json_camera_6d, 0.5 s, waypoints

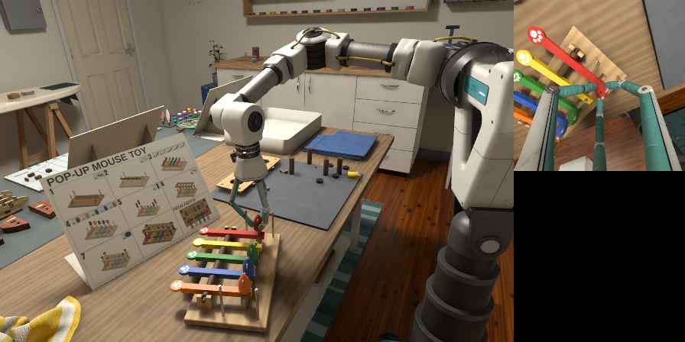R 0 141 905, 10 90 43, 99 -11 -1, 18, tips 0 -12 197, 15 10 199, -14 9 199. Base. Camera 612, -4 -90 -44
{"arm": {"position": [0.000, 0.141, 0.905], "rotation": [-0.034, -0.427, 0.904, 0.994, -0.106, -0.012], "gripper": 0.018, "thumb": [0.000, -0.012, 0.197], "index": [0.015, 0.010, 0.199], "middle": [-0.014, 0.009, 0.199]}, "base": [0.000, 0.000, 0.000]}

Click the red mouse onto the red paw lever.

{"arm": {"position": [0.001, 0.153, 0.910], "rotation": [-0.035, -0.426, 0.904, 0.994, -0.106, -0.012], "gripper": 0.057, "thumb": [0.000, 0.022, 0.182], "index": [-0.036, -0.018, 0.167], "middle": [0.037, -0.019, 0.166]}, "base": [0.000, 0.000, 0.000]}
